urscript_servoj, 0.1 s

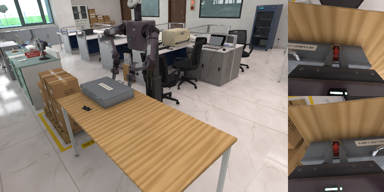R joints 41 80 -123 117 14 -35 87, 227 -332 886, 34 0 -94, 0 100 0, 16. L joints 29 23 -103 104 -19 -79 120, 226 -13 884, 35 -1 -94, 0 100 -1, 16. Torso joints 941. Base. Camera 1251 1528 1674, -56 -70 -44, -77 64 -5
servoj([0.7243, 1.4049, -2.1474, 2.0367, 0.2415, -0.6133, 1.5225]) # right
rq_move(217) # right
servoj([0.5101, 0.4046, -1.7934, 1.8159, -0.3244, -1.3726, 2.0966]) # left
rq_move(217) # left
set_torso([0.941])
set_base([0.000, 0.000, 0.0000])

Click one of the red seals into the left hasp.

servoj([0.7233, 1.4067, -2.1485, 2.0362, 0.2420, -0.6103, 1.5224]) # right
rq_move(255) # right
servoj([0.5067, 0.4051, -1.7912, 1.8154, -0.3261, -1.3719, 2.0955]) # left
rq_move(255) # left
set_base([0.000, 0.000, -0.0003])
